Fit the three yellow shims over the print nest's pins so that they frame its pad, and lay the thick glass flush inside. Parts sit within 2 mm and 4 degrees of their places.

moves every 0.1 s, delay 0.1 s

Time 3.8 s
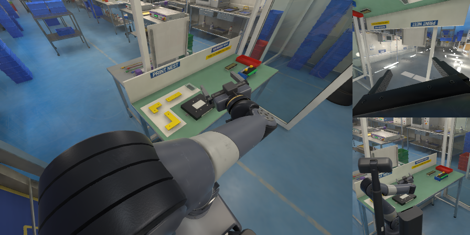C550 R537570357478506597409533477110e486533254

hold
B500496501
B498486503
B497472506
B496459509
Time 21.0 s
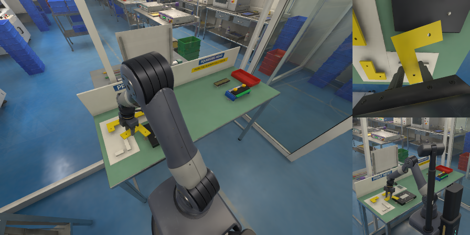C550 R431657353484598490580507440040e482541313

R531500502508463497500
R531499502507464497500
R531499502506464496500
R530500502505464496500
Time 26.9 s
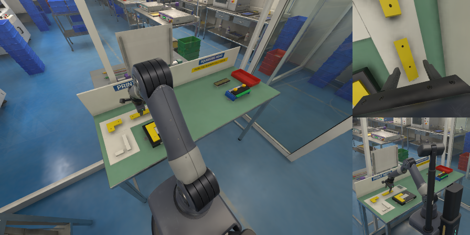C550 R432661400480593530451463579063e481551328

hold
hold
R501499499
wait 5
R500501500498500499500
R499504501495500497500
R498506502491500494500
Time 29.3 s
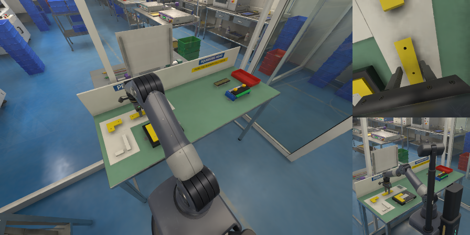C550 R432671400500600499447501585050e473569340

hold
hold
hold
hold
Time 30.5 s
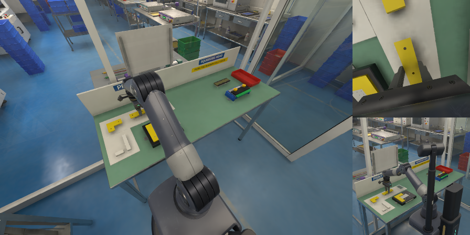C550 R432666400500600499447501585038e474566338

R532482477
R538490472
R541496470500500500500
R541499469
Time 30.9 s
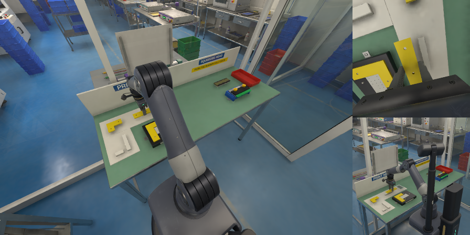C550 R444658391500600499447501585038e482553331

R541500469500500500500
R541500470
R541500470
R540500470
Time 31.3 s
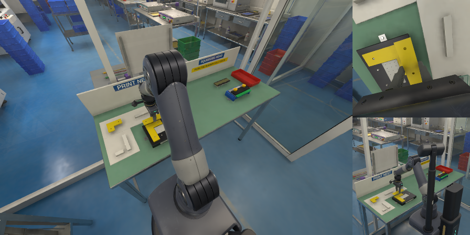C550 R462658379499600499448500585038e492542322

R539500471
R535501474500500500500
R530504478
R522508484
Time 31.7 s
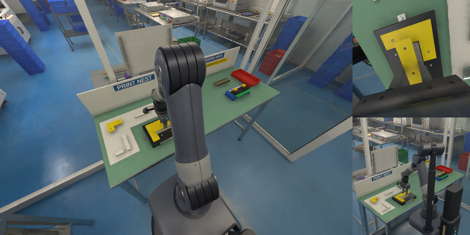C550 R479659367499600500448500585038e501536314

R515512489
R507511495
R502508498
R500505500
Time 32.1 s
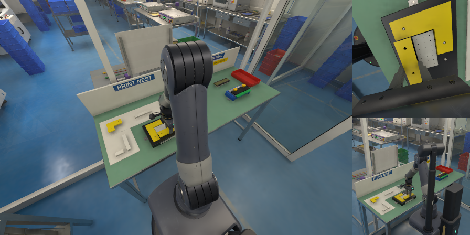C550 R486663362499600500448500585038e503535314

hold
R500499500
hold
hold
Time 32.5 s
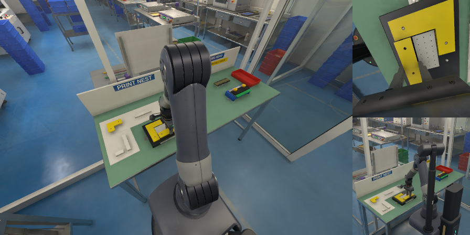C550 R486664362499600500448500585038e502536315

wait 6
R500500500
hold
hold
hold
R501500500
R500501500
R500503500
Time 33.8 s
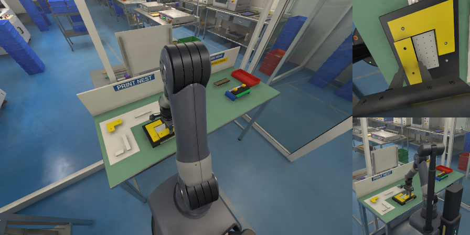C550 R486664362499600500448500585038e502536315

R500504499500501499500
R500504499
R500504500
R501503500
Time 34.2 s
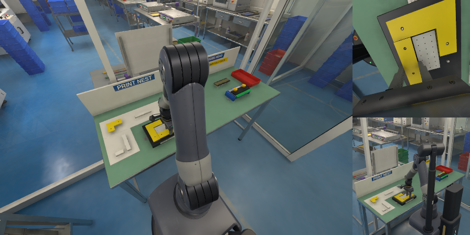C550 R485666362500600499449501586038e502537316

R501502500
hold
hold
R500500500
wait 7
R500500500500500500512
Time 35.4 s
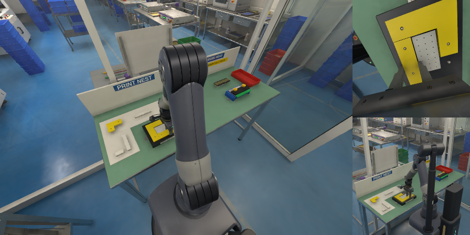C550 R485667362500600499448501586038e501537317

hold
hold
hold
R501498499
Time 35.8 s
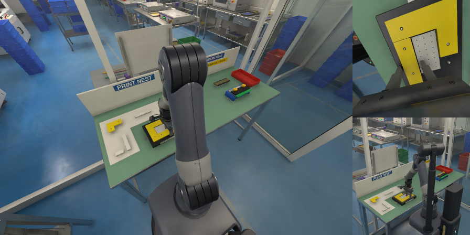C550 R485667362501600499448501586050e501537317

R501493499
R499487500501500501515
R491480502503500502500
R480476505506500503500
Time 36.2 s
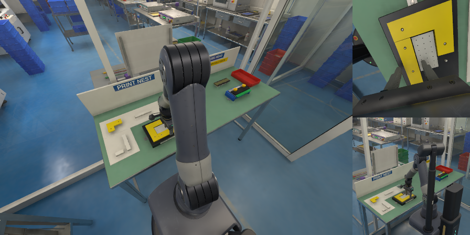C550 R485664362500600500448500586054e502536314

R465481509512500506500
R454488512516500509500
R449494512515500510500
R449497512512499510500
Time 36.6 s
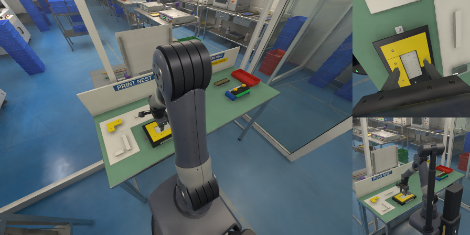C550 R468656366490598519450479584065e500533307

R449499511506499508500
R450500509502500505500
R450500509500500504500
R449499509500499504500
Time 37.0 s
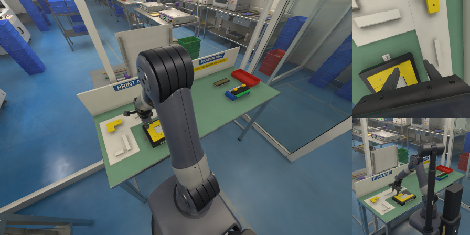C550 R448656370481595526452468581065e492535308

R450499509500499503500
R451500509499499503500
R451502509499499503500
R451504509500499503500
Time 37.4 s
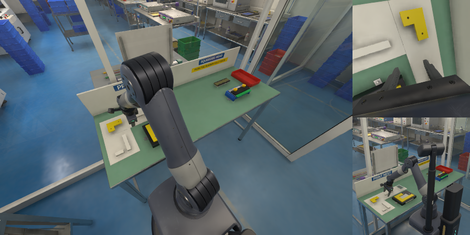C550 R423656374476594525452466581065e482541313

R453505508500500503500
R457506508500500503500
R465506506500499503500
R473505505
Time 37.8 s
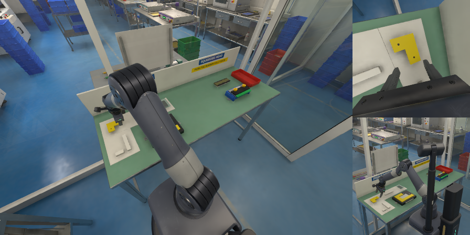C550 R403659377473593524453465581065e471550317

R481503503501500502500
R489501502
R496500501500500501500
R500499500
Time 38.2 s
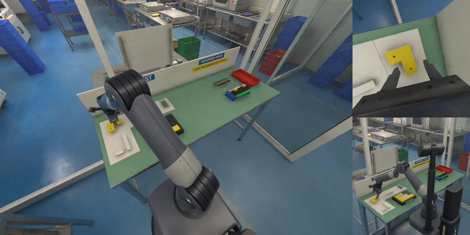C550 R395661379471593525453464581065e465555319

hold
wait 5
R502498500
hold
hold
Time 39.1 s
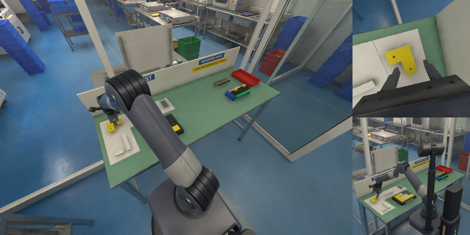C550 R396661379471592524453464581065e465555319

hold
R500502500499500498500
R499504501496500496500
R498506502493500492500
R500506502491500489500
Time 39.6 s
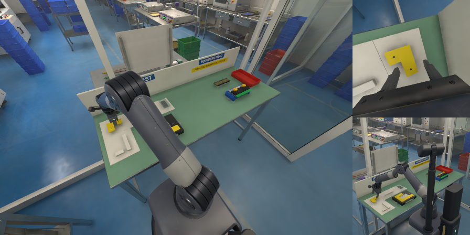C550 R395662379475595520452470582065e464557320

R500507501489500488500
R501507501489500489500
R502507500491500490500
R502506499493500491494
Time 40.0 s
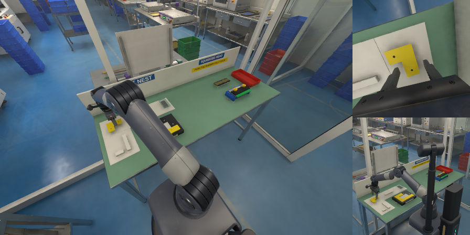C550 R395666380492600505448492585065e458568326

R501508499495500494500
R501510499498500498489
R501508500
R501505500
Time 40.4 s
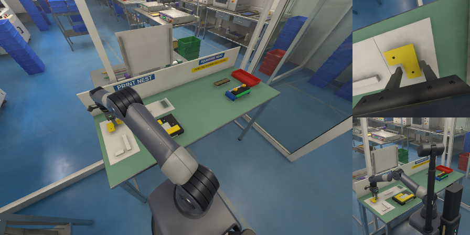C550 R395669379500600499447501585052e455576328

hold
hold
R501499499500500500479
hold
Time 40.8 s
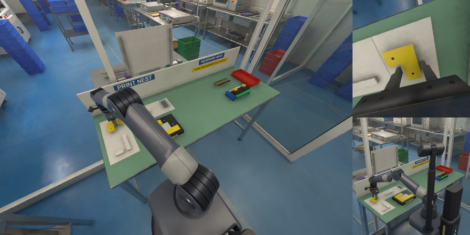C550 R395671379500600499447500585048e455576329

hold
hold
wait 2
R501493500
R503486500
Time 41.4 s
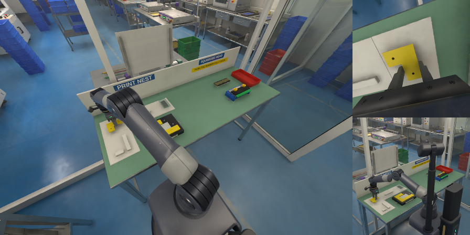C550 R395671379500600499447501585040e455576329

R507477500500501500500
R515473500500504500500
R529476500500511500500
R543484500500518500500
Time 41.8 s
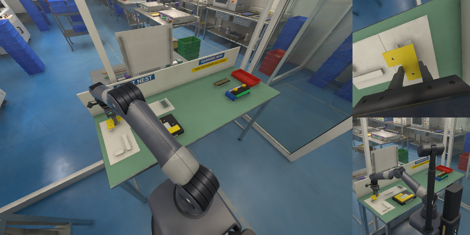C550 R399661379500600500452500587040e458570327

R550492500500523500500
R552497499499526500500
R553499499499528500500
R552499500500528500500
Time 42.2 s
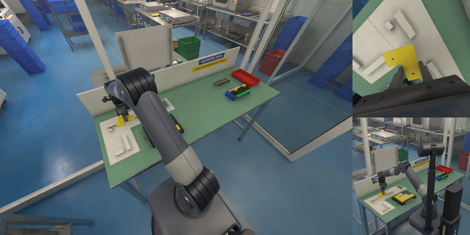C550 R421658380499600499486501599040e469557326

R550499500500528500500
R551499499500528500500
R551500499500528499500
R551500500500528499500
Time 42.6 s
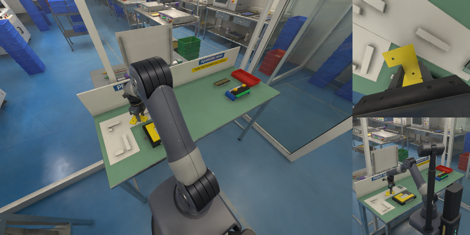C550 R440658380499600499524501597040e481548324

R551499500500527500500
R551499499500527500500
R550499499500527500500
R550500500500527499500
